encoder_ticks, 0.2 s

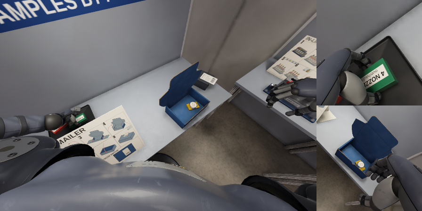R joints 53 105 -45 119 129 -66 -47, 359 -370 357, 0 0 -100, 50 87 0, 40, tips 15 19 124, 21 74 125, 4 74 125, -12 75 122, -27 77 109. L joints 45 98 -102 112 7 -40 121, 301 568 40, 1 0 -100, -68 -73 0, 51, tips 15 -12 125, 24 -78 125, 7 -78 126, -9 -40 58, -21 -40 53. Torso joints 753. Base. Camera 118 12 669, 51 8 -86, 16 -99 0
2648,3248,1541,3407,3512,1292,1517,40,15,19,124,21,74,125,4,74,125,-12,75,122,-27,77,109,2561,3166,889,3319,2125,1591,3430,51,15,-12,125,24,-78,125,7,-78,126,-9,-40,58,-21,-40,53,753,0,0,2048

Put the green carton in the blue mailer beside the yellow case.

2647,3245,1542,3405,3510,1291,1519,40,14,19,124,21,74,125,4,74,125,-12,75,121,-27,77,109,2579,3186,922,3389,2146,1539,3426,36,15,-24,124,23,-72,125,7,-72,124,-10,-41,57,-21,-41,52,753,0,0,2048
